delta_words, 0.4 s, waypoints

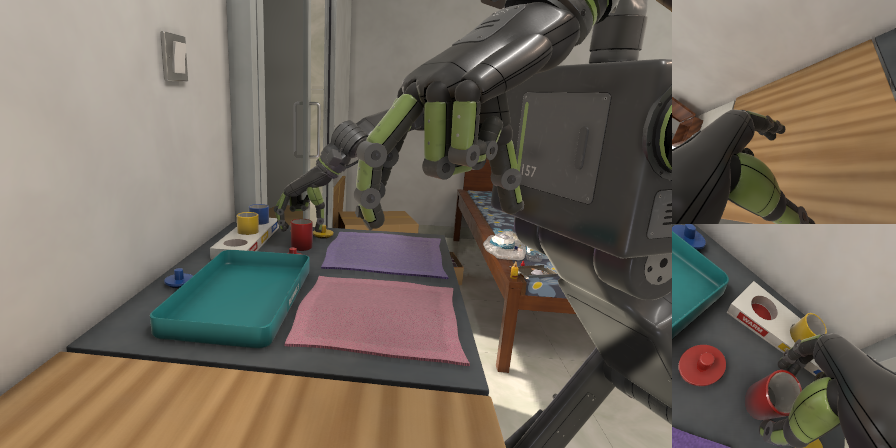R -72 292 999, 0 100 0, -99 0 14, 62, tips 15 9 125, 24 86 126, 6 86 126, -10 40 66, -21 39 60. L 82 77 333, 0 100 0, 96 0 29, 96, tips 15 12 123, 24 -105 124, 6 -106 125, -10 -40 66, -21 -39 60. Base. Camera 346, 1 28 96, 100 -2 0

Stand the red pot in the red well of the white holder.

R down 8 close 13t500506500i500493500m500492500r500500500l501500500 L right 0t500500500i500500500m500500500r500500500l500500500
